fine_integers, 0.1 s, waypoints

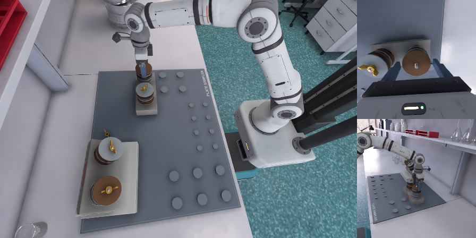R 649 -259 150, 0 -1 -100, -1 -100 1, 88. Base. Camera 618 296 710, -15 -44 -89, -99 13 10
64893,-25949,14957,31356,-149,15,8783,0,0,0

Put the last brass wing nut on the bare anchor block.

64999,-25897,15827,31283,-137,16,8783,-1,1,0
